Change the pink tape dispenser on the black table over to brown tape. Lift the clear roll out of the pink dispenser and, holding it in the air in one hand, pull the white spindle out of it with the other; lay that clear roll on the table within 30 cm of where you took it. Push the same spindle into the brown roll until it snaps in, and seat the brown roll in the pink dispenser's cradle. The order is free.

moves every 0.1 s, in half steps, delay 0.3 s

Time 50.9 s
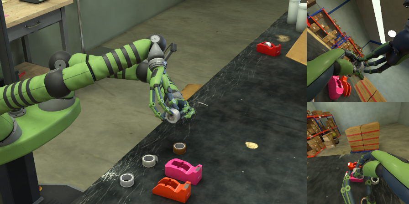C529 R511696597555573460440502420033t522554645i525589646m506617644e406682621 L500705598446495416420534549065t520459646i524380641m506378644e481730746

Lt504470487i499510502m500507499
Lt504470486i499513502m500508499
Rt500504499i498497500 Lt504470486
Lt504470486
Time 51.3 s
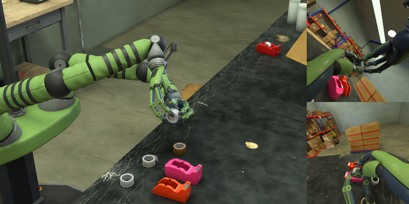C529 R511696597555573460440502420033t522555645i523589646m506617644e406682621 L500705598446495416420534549039t523440643i524384642m506387645e481730746

Ri499498500
Ri501498500
Ri502498500
Ri502498500
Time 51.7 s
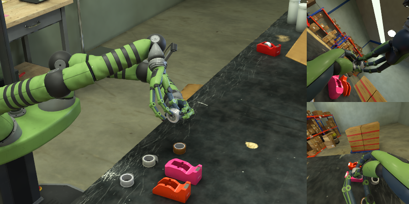C529 R511696597555573460440502420033t522554645i522589646m506617644e406682621 L500705598446495416420534549038t524438642i524383641m505386644e481730746

Ri502498500
hold
Ri499498500
Rt501504499i500506500m500504500
Ri499506500
Ri499506500m500504500
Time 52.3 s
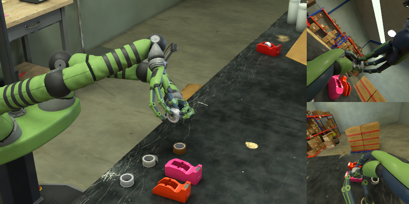C529 R511696597555573460440502420033t522554645i525589646m506617644e406682621 L500705598446495416420534549038t524438642i524383641m505386643e481730746

Rt500504499i500506500
Ri501506500
Ri501506500
Rt500504499i501506499
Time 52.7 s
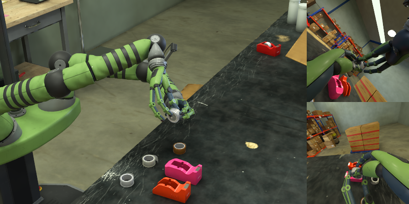C529 R511696597555573460440502420039t523555645i524596646m506621644e406682621 L500705597446495416420534549038t524437642i524383641m505386643e481730746

Ri501506499
Ri501506499
Ri500506499
Ri500506499
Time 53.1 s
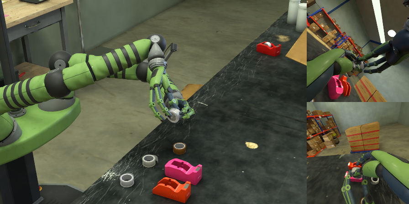C529 R511696597555573460440502420042t523555644i525603645m506621644e406682621 L500705597446495416420534549038t524437642i524383641m505386643e481730746

Ri500506499
Ri501505499
Ri501504499
Ri500504499
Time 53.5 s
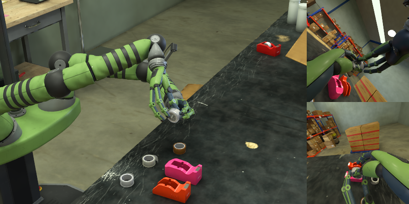C529 R511696597555573460440502420045t523556644i526611644m506621644e406682621 L500705597446495416420534549038t524437642i524383641m505386643e481730746

R497500503i500503499
R503502508t500504499i500503500
R510510515497500503500i500502500
R517518519490502507500t500504499
R519530518482504513500t500503499
